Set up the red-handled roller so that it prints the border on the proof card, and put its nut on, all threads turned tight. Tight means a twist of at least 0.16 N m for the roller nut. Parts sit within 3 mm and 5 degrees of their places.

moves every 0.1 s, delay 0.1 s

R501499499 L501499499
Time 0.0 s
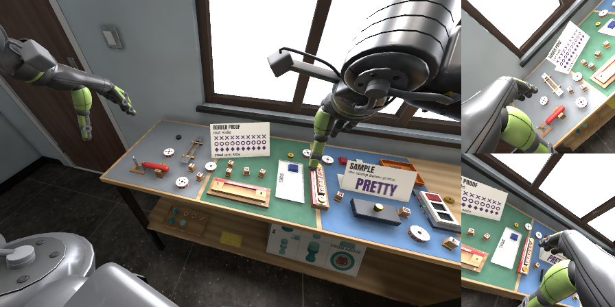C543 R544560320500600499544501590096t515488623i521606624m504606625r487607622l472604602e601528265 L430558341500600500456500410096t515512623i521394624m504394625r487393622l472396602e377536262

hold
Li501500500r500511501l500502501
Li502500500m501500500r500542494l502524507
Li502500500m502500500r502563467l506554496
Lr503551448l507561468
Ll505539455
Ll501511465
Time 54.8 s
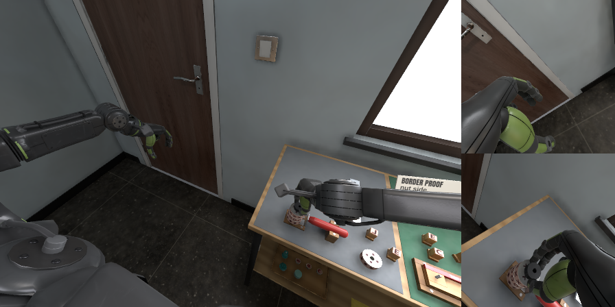C543 R552622323499600500540500592018t512528624i524562626m507560625r490540563l479539557e604545267 L433615381500600500455500410060t515491625i524416625m506416626r490460566l478461559e384554295

R499498498500555500500t505513497l500500498
R499498498500555500500r500500497l500500498
R500498499500555500500e464510522
R499499499499555500500m499495498r500501497l500501498e463500519
R499498499500555501500e466499516
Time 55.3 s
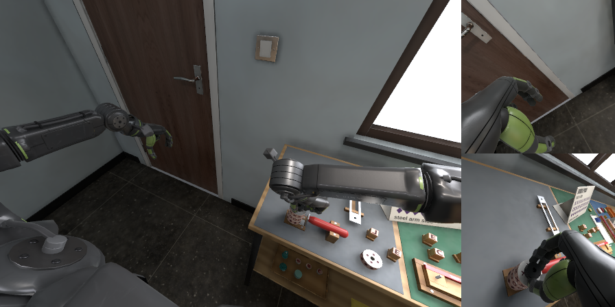C543 R552622323500600501597500523018t513528624i525563626m507560625r490540559l479540554e590551278 L433615381500600500455500410060t515491625i524416625m506416626r490460566l478461559e384554295

R499498499500555501500e477519511
R500499499500555500500t505512497m500496498r500501498l500501498
R501499498500555500500
R501499498500555500500e489509503
R502499498500555501500t505513497i498491497m500498499r499502499
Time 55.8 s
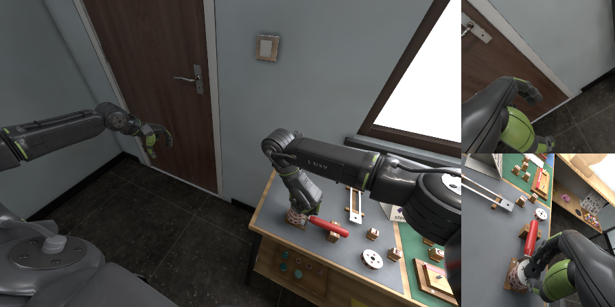C543 R552622323500600500563500422018t514527624i525562625m506558624r490541556l478541551e578559283 L434615381500600500455500410060t515491625i524416625m506416626r490460566l478461559e385554295

R501499499501555501500
R502500499501555500500e512506495
R502500499501555500500e520498493
R501499499501555501500
R501499499501555501500
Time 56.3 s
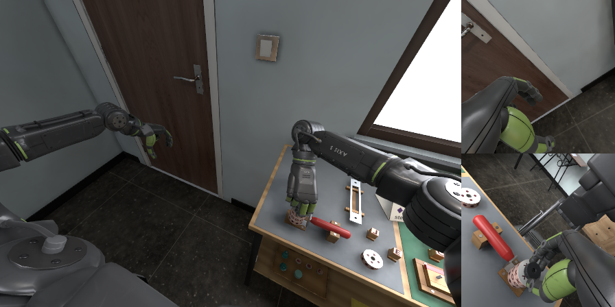C543 R552622323500600500476500403018t514527624i525562625m506559624r490543556l478541551e583561281 L434615381500600500455500410060t515491625i524416625m506416626r490460566l478461559e384554295

R501499499501555501500
R501499500501555501500
R500499499501555501500
R500499499501556501500
R500499499502556501500
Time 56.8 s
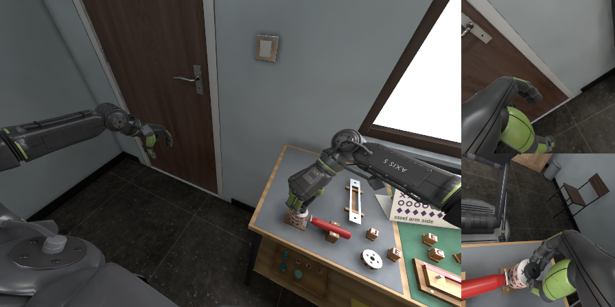C543 R552622323501600499402500480018t515528624i525563625m506559624r490543556l478541551e609562263 L433615381500600500455500410060t515491625i524416625m506416626r490460566l478461559e384554295

R500499499502554501500
R499499499502548501500e517470480 Le500502501
R499498499501538501500
R499498498500522501500
R499499498500508501500t503509498i498492498m500501501
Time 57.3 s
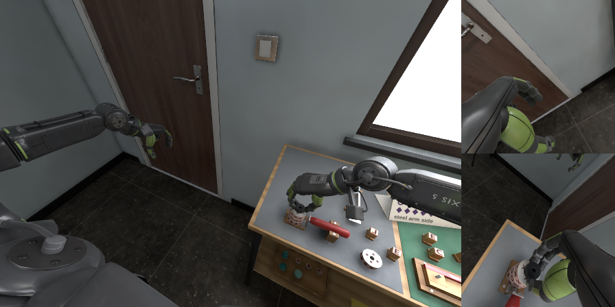C543 R552622324500600500420500560018t515528624i525563625m506559624r490543556l478541551e616549254 L433615381501600500455500410060t515491625i524416625m506416626r490460566l478461559e384554295

hold
R501499499
Rt503507499i498494498
Rt501502500i500498500
Rt500499500i500501500m500501500
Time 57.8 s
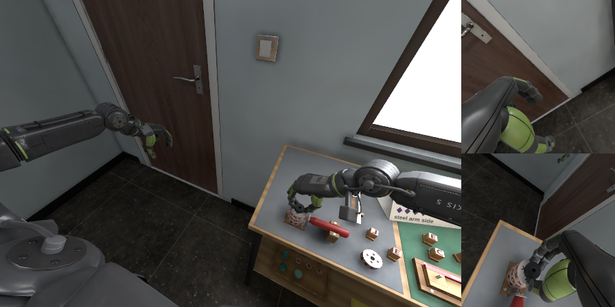C543 R552622323500600500422500562019t515528624i524563626m506560625r490543556l478541551e617549254 L433615381500600500455500410060t515491625i524416625m506416626r490460566l478461559e384554295

Rt500497500i500503500m500503500
Rt500495500i500505500m500505500
Rt501490500i500511499m500513500r500498504l500500503
Rt500494500i500509499r500499504l500499503
Rt500497500i499505500r500498507l501498506
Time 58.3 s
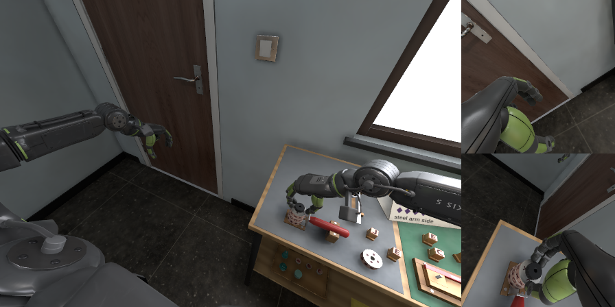C543 R552622323500600500422500562039t515519624i524573625m506571625r490542559l478541553e617549254 L433615381500600500455500410060t515491625i524416625m506416626r490460566l478461559e384554295

Rr500500504l500499503
Rt500501500r500500504l500500503
Rr500500502l500500502
Rr500500502
hold
R500498498r500499501l501500501
R500498497r500499501
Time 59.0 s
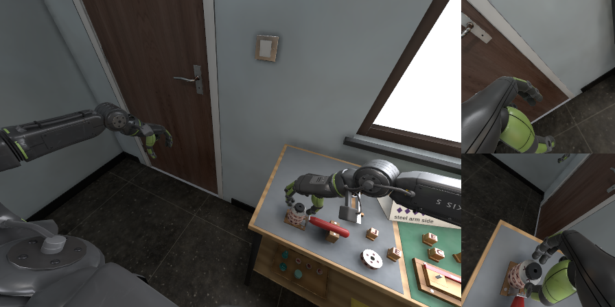C543 R552622323500600500422500562040t515519624i523574626m506574625r490541565l478540558e617549254 L433615381500600500455500410060t515491625i524416625m506416626r490460566l478461559e384554295

R500498496
R499498496r500500501
Rl500499501
hold
hold
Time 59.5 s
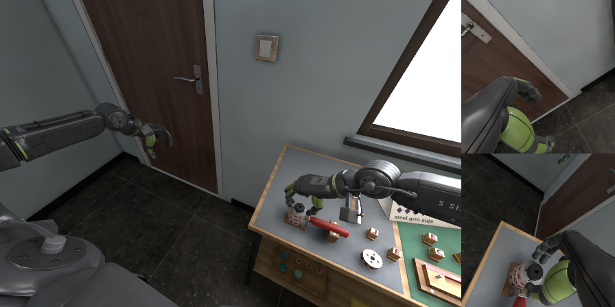C543 R551621322500600500422500562040t515519624i523574626m506574625r490540566l479539560e617548253 L433615381500600500455500410060t515491625i524416625m506416626r490460566l478461559e384554295

R501499499501496500500t500503499i500497499
R501499498501490500500t501508499i500495499m500497500r500500498l501501498
R501499498500481500500t500503500i500498500m500499500r500500499l501500500
R501499499499472500500t500506500i500497500m500497500r500500499l500500499
R501500499499461500500t499500500i500499500m500499500r500500501l500500501
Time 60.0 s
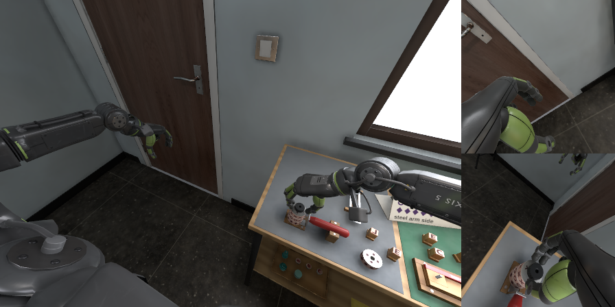C543 R552621322500600500408500539032t515524624i523571625m506572625r490540565l479539559e616555255 L433615381500600500455500410060t515491625i524416625m506416626r490460566l478461559e384554295

R502500499500452500500t500498500i501500500
R501499499501448500500i500501500
R501498500500447500500
R501499500500447499500
R501499499500448499500
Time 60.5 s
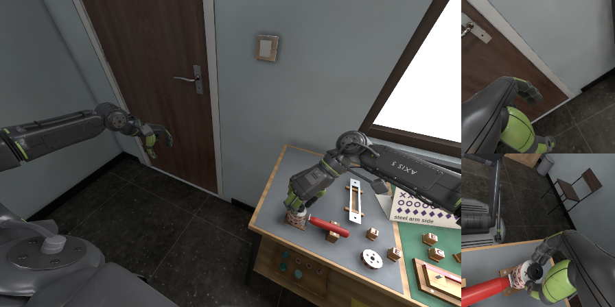C543 R552621323499600500409499457033t515523624i523571625m506571625r490540566l479539560e605561267 L433615381500600500455500410060t515491625i524416625m506416626r490460566l478461559e384554295

R502499499500448499500
R502498500500447499500
R502498500501447498500
R501499500501447498500
R501499500501447498500
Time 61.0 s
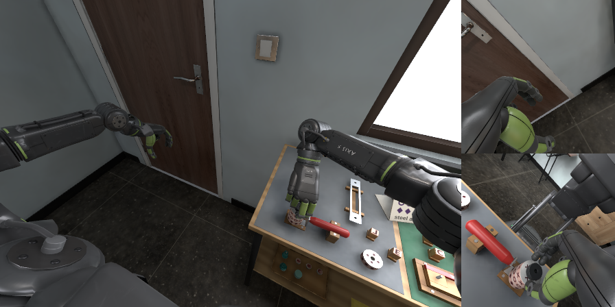C543 R552621323499600500484500401033t515523624i523571625m506571625r490540566l479539560e584560281 L433615381500600500455500410060t515491625i524416625m506416626r490460566l478461559e384554295

R501499501500448499500e483496506
R501499500500448499500 Le501501501
R500499499500448499500e500495500 Le502499501
R500497500501448500500e507496498 Le501498500
R499500499500448500500
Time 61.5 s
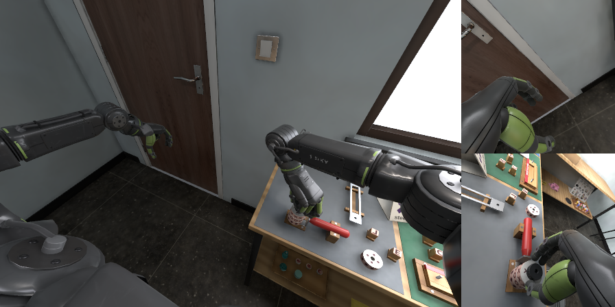C543 R552622323499600500580501439033t515523624i523571625m506571625r490540566l479539560e579557283 L434615381500600500455500410060t515491625i524416625m506416626r490460566l478461559e384554295

R499498500500448499500
R499499499500448499500
R499499498500449500500
R499499498500449500500
R499499498500448500500
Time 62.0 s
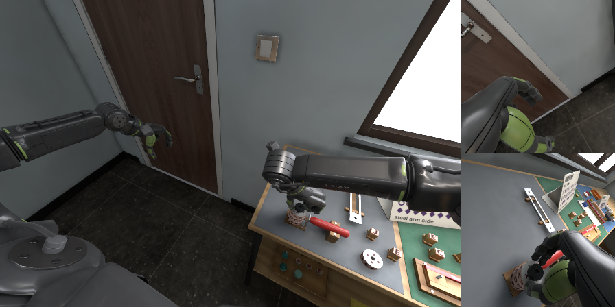C543 R552621324500600501597500522033t515523624i523571625m506571625r490540566l479539560e587549279 L434615381501600500455500410060t515491625i524416625m506416626r490460566l478461559e384554295

R500499497500448500500
R500499497500448500500
R500499498500449500500
R500499498500449500500
R501499497500448500500
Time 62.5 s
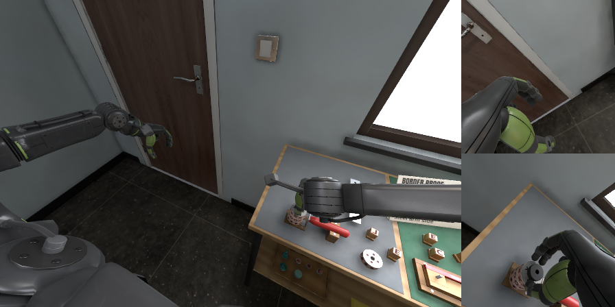C543 R551622323500600500527500596033t515523624i523571625m506571625r490540566l479539560e607541264 L433615381500600500455500410060t515491625i524416625m506416626r490460566l478461559e384554295

R501499497500450500500
R501500498500453500500e510482483
R502499500500463500500e501481492
R504497503500475501500e499489497
R503498503500486501500e500497499
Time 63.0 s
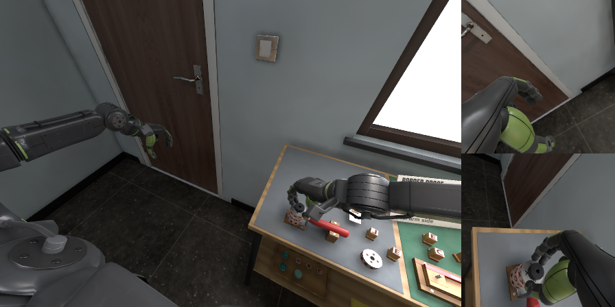C543 R551622323500600500453500588033t515523624i523571625m506571625r490540566l479539560e612535256 L433615381501600500455500410060t515491625i524416625m506416626r490460566l478461559e384554295

hold
hold
hold
R501499499501502500500t500503500i500497500m500497500
R501499499501503500500t500504500i500496500m500496500
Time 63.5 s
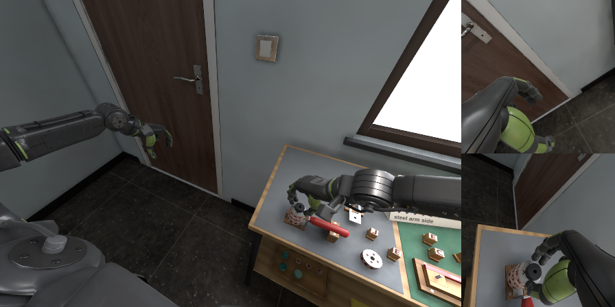C543 R552621323500600500449500586033t515523624i523571625m506571625r490540566l479539560e612535256 L433615381500600500455500410060t515491625i524416625m506416626r490460566l478461559e384554295

R501499499500504500500i500496500m500496500
R501499499500504500500t500504500i500496500m500496500
R501500499500504500500i500496500m500496500
R501500499500504500500t500498500i500496500m500496500
R500499499500504500500i500501500m500496500
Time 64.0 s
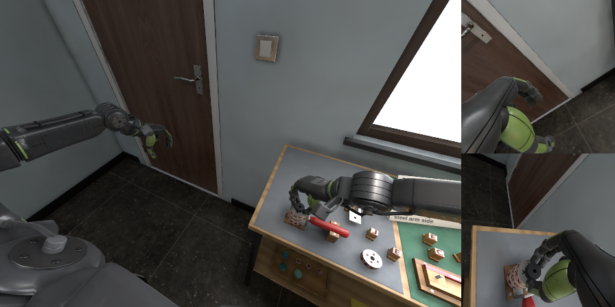C543 R552622323500600500456500590023t515526624i524565625m506564625r490540566l479539560e613537256 L433615381500600500455500410060t515491625i524416625m506416626r490460566l478461559e384554295

R500499498500505500500i500501500m500496500
R500500498500513500500m500496500
R501500498500524500500t500504500i500497500m500500499
R501499499500538500500t501509499i500495499m500499499r500500497l500500498e494514512
R500498499500549500500t501508499l501500497
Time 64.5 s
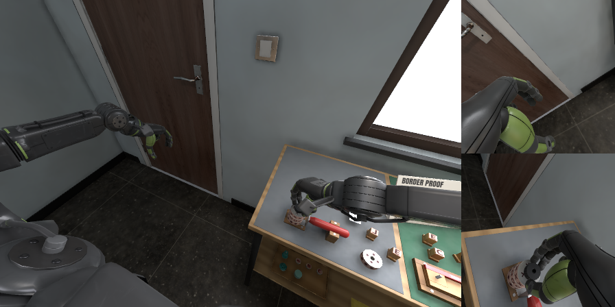C543 R552622323500600500491500600021t515526624i524564626m506562625r490540565l479539559e613542258 L433615381500600500455500410060t515491625i524416625m506416626r490460566l478461559e384554295

R499498499501554500500t501507499i499496499m500497499r500500497
R499498499501555500500t502508498i499495498m500496498r500500497l501501497e468508533
R500499499501555500500t502509498m500495498r500500497
R500499499500555500500t502511497i499494498l500500498
R500498498500556500500t502512497i499493498m500494498r500500497l500500498
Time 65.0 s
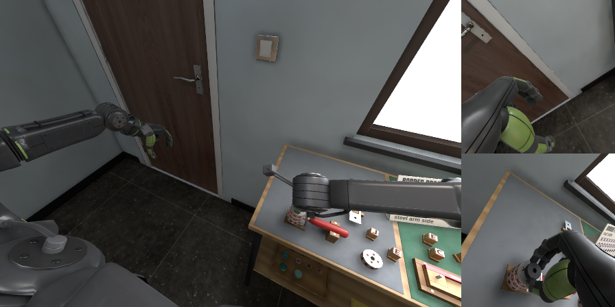C543 R552622323499600501580500560020t514528624i524564625m506561624r490540561l479540555e597548273 L433615381500600500455500410060t515491625i524416625m506416626r490460566l478461559e384554295

R500498498499556500500l500500498e463512523
R500499498499555500500t503513497i499492498m500493497r500501497l500501498e463497519
R500499499500554500500l500501498
R500498499501555500500e479521510
R500499498500555501500i498492498r500501499
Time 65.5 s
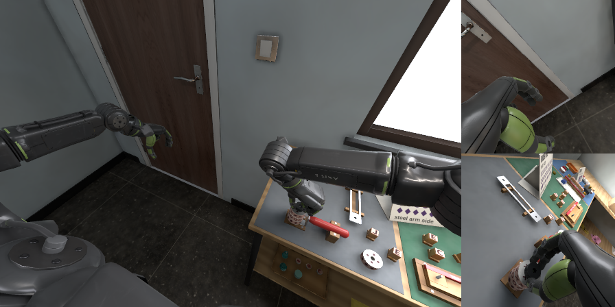C543 R552622323500600501593501462019t515528624i524563625m507561624r490541557l478541552e582554282 L434615381500600500455500410060t515491625i524416625m506416626r490460566l478461559e385554295

R501500498500554501500
R501499499500554500500e488509504
R501499499500555500500m499494498r499501499l500501499
R501499499501555500500
R501499498501554500500e513505495
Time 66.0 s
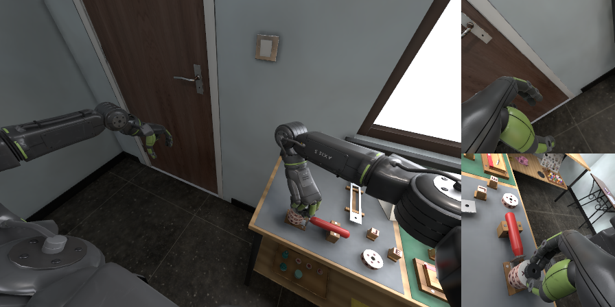C543 R552621323499600500516500401019t515527624i524563625m506560624r490542556l478542551e579561283 L434615381500600500455500410060t515491625i524416625m506416626r490460566l478461559e385554295

R502500498501554500500e521496493
R502499499501555500500
R501499499501555500500
R501500499501555501500
R502500499501555501500
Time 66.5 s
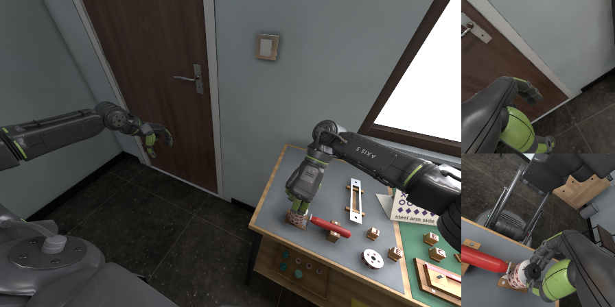C543 R552621323500600500431500428019t515527624i524563625m506560624r490542556l478542551e591560277 L433614381501600500455500410060t515491625i524416625m506416626r490460566l478461559e384554295

R502499499501555501500
R501499499501555500500
R501500499501555500500
R500500498502553500500
R500499498502547500500
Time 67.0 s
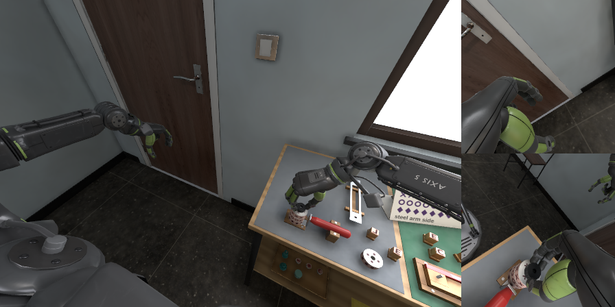C543 R552621324501600499405501531019t515527624i524563625m506560624r490542556l478542551e615556257 L433614381500600500455500410060t515491625i524416625m506416626r490460566l478461559e384554295

R500499498502538501500e506466490
R499499498501522501500
Rt503514496m500495498r500501500
hold
hold
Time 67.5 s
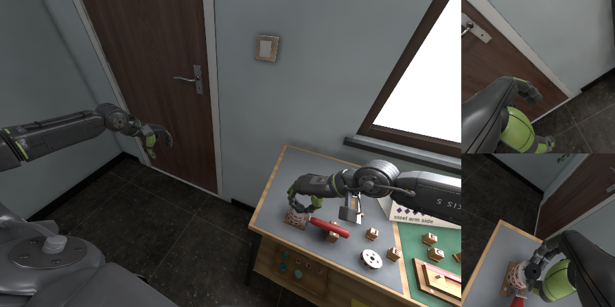C543 R552622323500600500422500562019t515527624i524563625m506560624r490543556l478542551e616547254 L433615381500600500455500410060t515491625i524416625m506416626r490460566l478461559e384555295

R500499498500496500500t503511498i499495499m500496499
R500499498500490500500t501504499i500498499m500499499
R500499499500481500500t499499500i500501500m500501500
R500500499500472500500t499497500i500503500m500503500
R500500499500461500500t499495500i500505500m500505500
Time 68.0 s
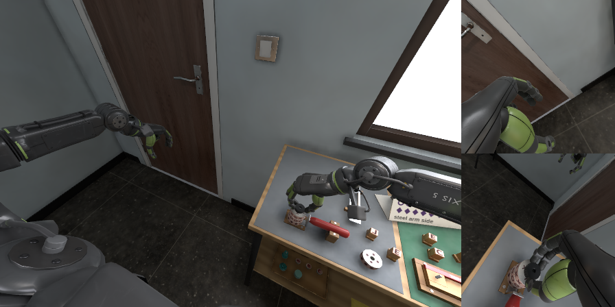C543 R552622323500600500411500545022t516526624i524564625m506561625r490543556l478542551e616552255 L433615381500600500455500410060t515491625i524416625m506416626r490460566l478461559e384554295

R500499498500452500500t499494500i500507500m500511500r500498503l501498504
R499499498500448500500t500498500i500505500r500499503l500499503
R499499498500447500500m500505501r500498506l501498506
R499499498500447499500r500499504l500499503
R500499497500448499500r500500502l500500503
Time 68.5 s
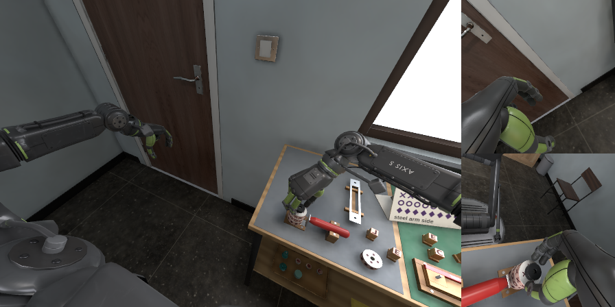C543 R551622323499600500409499458035t515522624i524571626m506572625r490541561l478540556e604561268 L433615381500600500455500410060t515491625i524416625m506416626r490460566l478461559e384554295

R501499497500448499500r500500502l500500502
R501498497500447499500r500500502
R502498498501447499500
R502499498501447498500r500500502l501500501
R502499498501448498500
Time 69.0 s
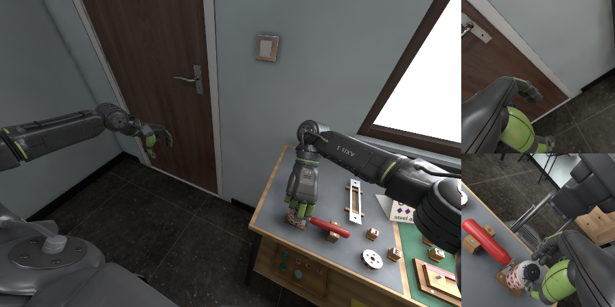C543 R551622322498600500484500401034t515522624i524571626m506571626r490541564l478539558e584560281 L433615381500600500455500410060t515491625i524416625m506416626r490460566l478461559e384554295

R502498498500448499500l501500501e486496505
R502499499500448499500r500499501
R502500499500448499500e501497500 Le500501501
R502498499500448499500
R501499499500448500500
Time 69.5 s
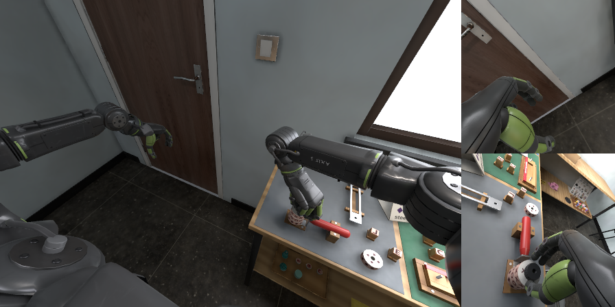C543 R552622322500600500573500432034t515522624i524571626m506571626r490540566l479539559e579557283 L434615381500600500455500410060t515491625i524416625m506416626r490460566l478461559e384554295

R501499499500448500500
R501499499500448500500
R502498499500448500500
R502499499500448500500
R501499499500449500500
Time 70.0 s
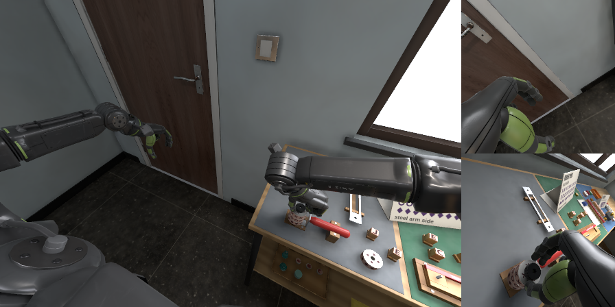C543 R553622322499600500595500532034t515522624i524571626m506571626r490540566l479539559e591546277 L433615381500600500455500410060t515491625i524416625m506416626r490460566l478461559e384554295

R500499500500449500500
R500499500501448500500
R500499499501448500500
R501499499500448499500
R501499500500449499500
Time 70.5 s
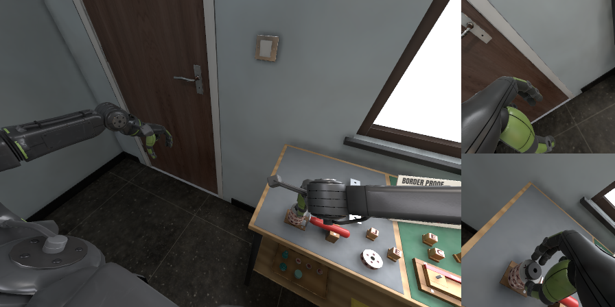C543 R553622323500600500526500596034t515522624i524571626m506571626r490540566l479539559e607541263 L433615381500600500455500410060t515491625i524416625m506416626r490460566l478461559e384554295

R500499500500451500500
R500499500500454501500
R500498500500463501500
R500497500500474501500e497486498
R500497500500486500500
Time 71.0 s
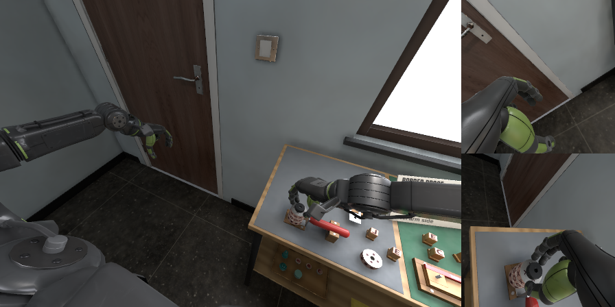C543 R552622323500600500453500588034t515522624i524571626m506571626r490540566l479539559e612534256 L433615381500600500455500410060t515491625i524416625m506416626r490460566l478461559e384554295

R501498499501495500500
hold
R501499499
Rt500502500i500497500m500497500
R500499500500501500500t500505500i500494500m500495500
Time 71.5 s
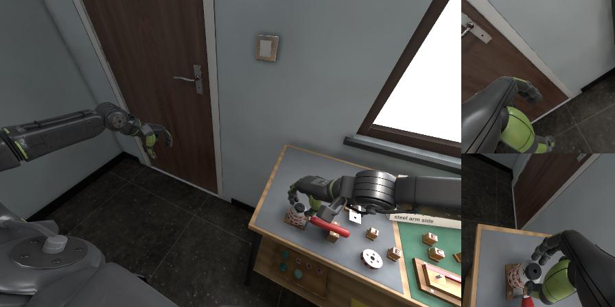C543 R552621323500600501449499586033t515522624i524571626m506571626r490540566l479539559e612533256 L433615381500600500455500410060t515491625i524416625m506416626r490460566l478461559e384554295

R501500500500503500500t500505500m500495500
R501500500500504500500t500505500i500494500m500495500
R501500499500504500500t500504500i500494500m500495500
R501499499500504500500t500499500i500494500m500495500
R501499499500503500500i500499500m500494500
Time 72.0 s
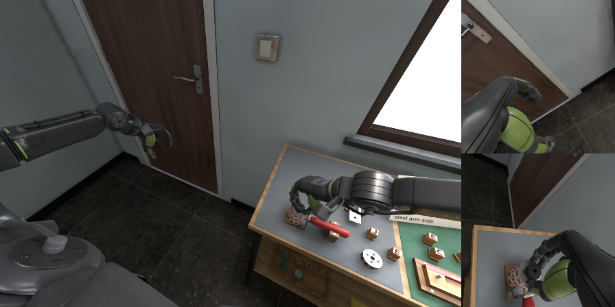C543 R552621323500600500455499589021t515527625i524563626m506563626r490540566l479539559e612535256 L433615381500600500455500410060t515491625i524416625m506416626r490460566l478461559e384554295

R501499498500503500500t500505499i499496499m500498499
R501499498500504500500t501513497i499495498m500498498r500501498l500500498
R500500498500511500500t501516496i499494498m500497497r500500497
R500500499500521500500t502512497m500496498r500500497l501500497
R500499499500534501500r500500497
